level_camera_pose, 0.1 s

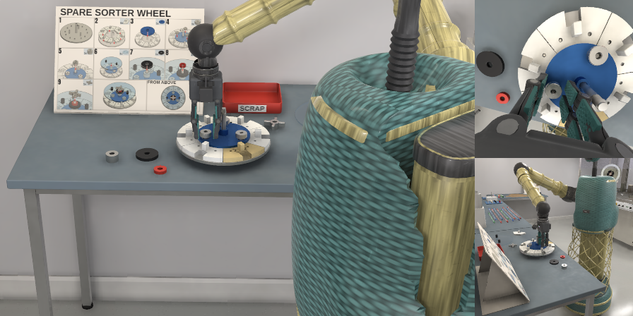R -63 882 1792, 0 100 0, 100 0 5, 34. Base. Camera 958, 1 47 88, 100 -2 0
R484720698500600500600500505034 B500500500

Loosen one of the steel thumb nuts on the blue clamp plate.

R484720698500600500591500460034
